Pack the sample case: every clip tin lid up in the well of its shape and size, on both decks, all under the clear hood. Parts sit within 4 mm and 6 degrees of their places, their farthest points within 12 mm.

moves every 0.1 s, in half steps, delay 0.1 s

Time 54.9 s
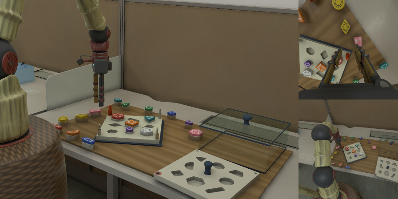C518 R451615602501600499468501595044e428474529

R480528524501490502500
R493520507
R499506498503500500500
hold
hold
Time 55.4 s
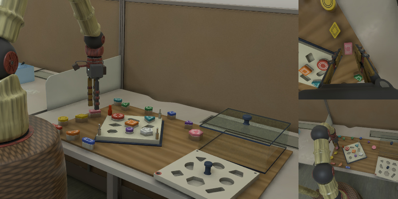C518 R446622609500600500460500591044e426480535

R499498498
hold
hold
R500504497
R500514497
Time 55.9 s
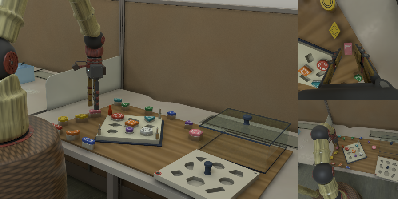C518 R446622609500600500460500591044e426480535

R499522498
R499520498
R499516498
R500510497500500500481
R500504497
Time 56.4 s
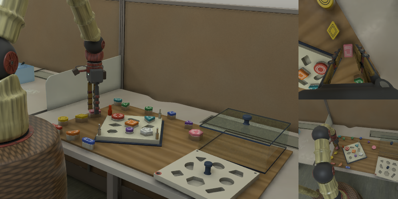C518 R446627609500600500460500592044e427483537

R500500497
R499498498
hold
hold
Re505500511
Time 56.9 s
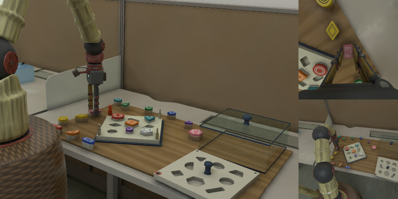C518 R446628609500600500460500592031e427484538

R500496497503500500493
R500496497503500500504
R499496496500500500500
hold
hold
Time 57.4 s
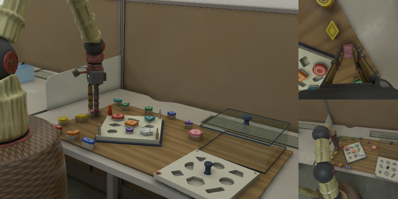C518 R446628609500600501460499592030e427483538

R499486498
R499474498
R500456497
R502442496
R508432494500498500500
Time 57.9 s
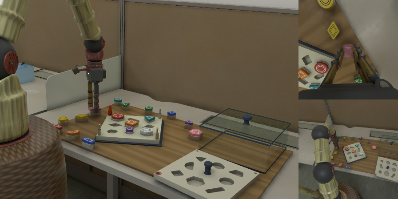C518 R446624609500600500460500591030e427481536

R518434484500494500500
R541444471500488500500
R562456459498484501500
R576474448498480501500
R583486444499476498500
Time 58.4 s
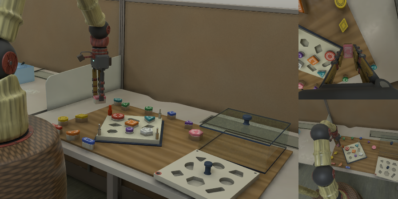C518 R455609603499600501451499587030e431471526

R586494441499476498500
R586496441499476498500
R586496441499476498500
R584498443499476498500
R584500443500476500500
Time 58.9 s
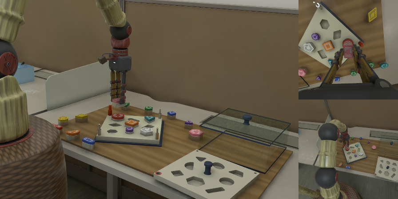C518 R476609590499600500435500576030e440469520

R584506443500478500500
R584518443500478497500
R579532446500478497500
R564542455499482498500
R548542468499486498500
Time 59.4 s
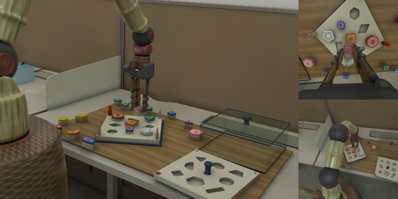C518 R498613576499600500421499561030e452472515

R526532481
R507520490
R499506496
R499500498
hold
